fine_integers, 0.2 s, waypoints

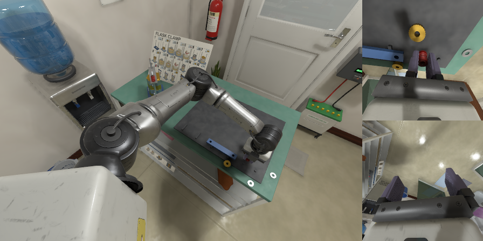R 479 -336 299, 0 0 -100, 0 -100 0, 94. L 509 301 51, 0 0 -100, 72 -69 0, 20. Base. Head 83 53. Camera 169 74 674, 7 60 -80, 99 -12 0
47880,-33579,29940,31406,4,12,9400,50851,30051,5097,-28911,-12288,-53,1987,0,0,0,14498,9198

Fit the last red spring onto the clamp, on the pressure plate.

47877,-33551,29933,31408,4,12,9400,49591,31917,8906,-28810,-12469,3,0,0,-3,0,14482,9198
